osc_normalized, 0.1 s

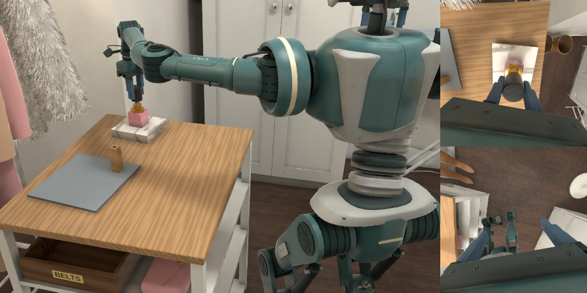R 347 -230 352, 0 0 -100, 0 -100 0, 110. L 540 527 145, 0 0 -100, 74 -67 0, 38. Base. Camera -842 573 700, 85 -21 -49, -24 -97 0

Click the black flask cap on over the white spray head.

[0.000, 0.000, 0.000, 0.000, 0.000, 0.000, -1.00, 0.002, 0.002, -0.018, 0.000, 0.000, 0.000, 0.35, 0.000, 0.000, 0.000]
